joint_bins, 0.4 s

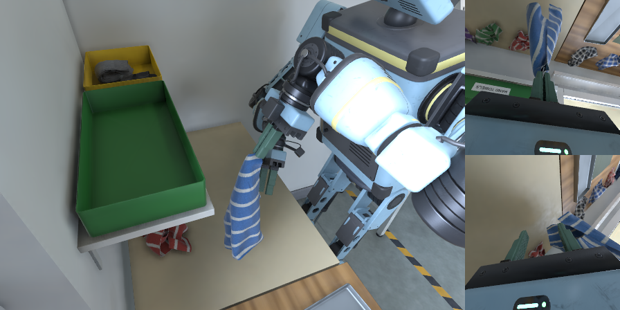R joints 39 25 -60 126 24 -72 85, 357 19 922, 42 55 -73, 5 78 62, 59. L joints 110 34 -78 122 74 -99 85, 440 115 1171, 49 0 -87, 0 100 0, 2. Torso joints 502. Base. Camera 669 521 1553, -29 -71 -65, -93 36 1

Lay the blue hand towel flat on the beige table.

135 116 105 122 87 125 107 138 128 128 128 128 128 128 128 5 128 128 128 128
